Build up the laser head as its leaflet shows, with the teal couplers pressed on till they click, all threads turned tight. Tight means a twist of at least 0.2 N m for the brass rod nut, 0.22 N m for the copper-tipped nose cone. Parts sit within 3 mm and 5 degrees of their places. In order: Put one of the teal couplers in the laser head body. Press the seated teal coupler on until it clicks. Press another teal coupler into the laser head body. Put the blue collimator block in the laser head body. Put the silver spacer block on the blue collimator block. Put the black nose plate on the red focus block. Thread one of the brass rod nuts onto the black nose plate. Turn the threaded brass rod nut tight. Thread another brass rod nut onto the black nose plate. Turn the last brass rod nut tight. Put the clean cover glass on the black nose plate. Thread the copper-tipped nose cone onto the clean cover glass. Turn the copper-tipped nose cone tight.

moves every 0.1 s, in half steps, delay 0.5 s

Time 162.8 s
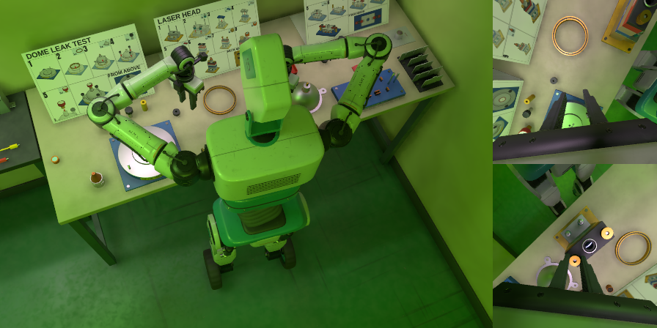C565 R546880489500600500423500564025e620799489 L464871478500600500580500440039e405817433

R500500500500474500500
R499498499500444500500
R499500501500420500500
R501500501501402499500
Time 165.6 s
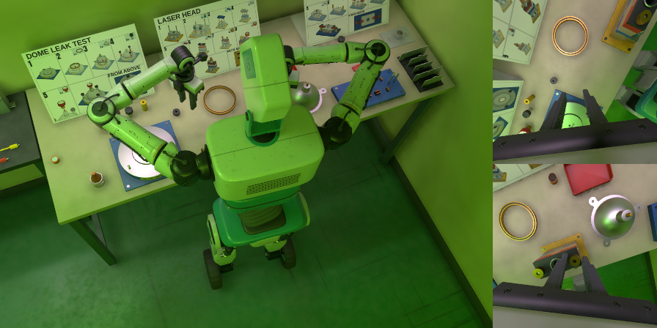C565 R546880490499600500598501517035e622810491 L464871478500600500580500440039e405817433

R500500500500412500500
R500500500500432500500
R500500500501462499500
R501502501
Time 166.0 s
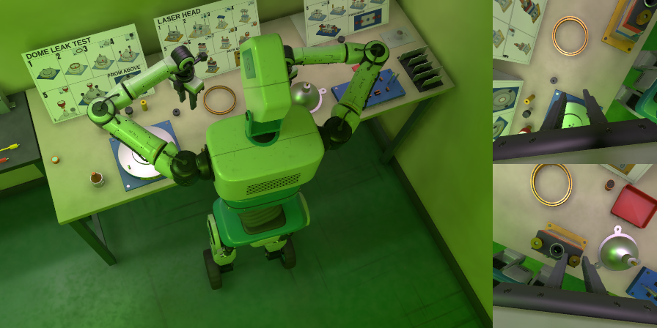C565 R546880490500600500563500578035e622812492 L464871478500600500580500440039e405817433

hold
R500502500500500500500
hold
hold
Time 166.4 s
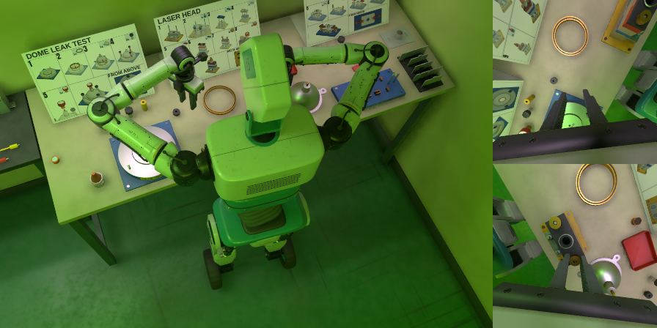C565 R546880489500600500517500599025e621813492 L464871478500600500580500440039e405817433

R501502501500526500500
R501502501500556500500e496490498
R500502500500582500500
R500502500500600500500
R500502500500606500500
R500502500500608500500e499488499
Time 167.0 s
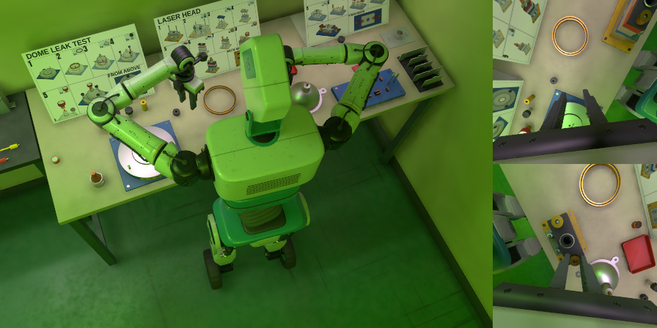C565 R546880489500600500523500597025e621813492 L464871478500600500580500440039e405817433

R500502500500608500500
R500502500500608500500
R500502500500608500500
R500502500500608500500e503488497
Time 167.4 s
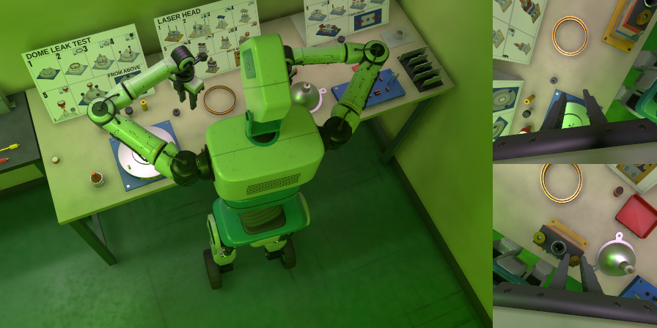C565 R546880489500600500580500560025e621812492 L464871478500600500580500440039e405817433

R500502500500608500500
R500502500499608501500
R500502500499606501500e500490497
R500502500500606500500
